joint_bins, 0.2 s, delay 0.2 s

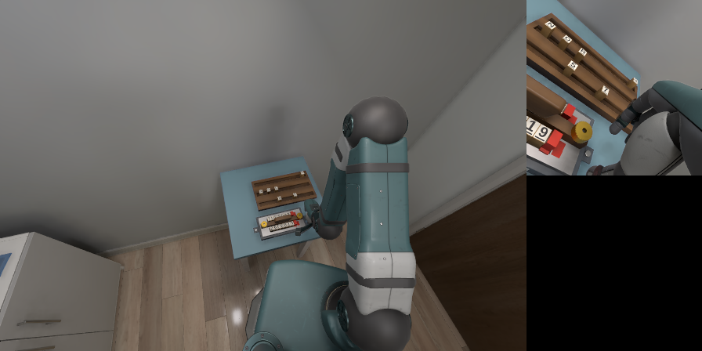R joints -15 49 147 -55 -3, 390 99 84, 5 -2 -100, 95 30 4, 28, tips 15 17 124, 15 76 125, 6 43 74. Torso joints 760. Base. Head 14 56. Camera 9 191 899, 54 14 -83, 25 -97 0

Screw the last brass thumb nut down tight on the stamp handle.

115 101 128 155 129 74 128 128 128 128 128 128 128 128 128 128 128 128 128 128 128
